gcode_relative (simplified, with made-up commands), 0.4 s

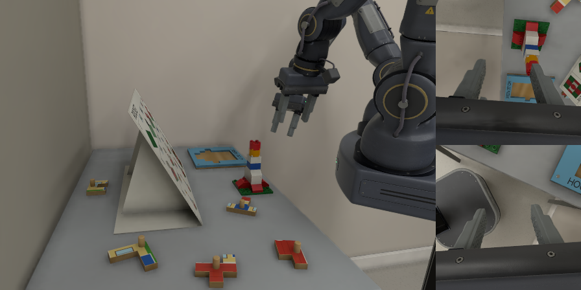R 366 -94 144, 13 32 -94, 93 -37 0, 56. L 292 122 233, 20 -25 -95, 78 63 -1, 56. Base. Camera 145 879 367, 41 -87 -28, -90 -43 4

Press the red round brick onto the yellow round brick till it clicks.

M2
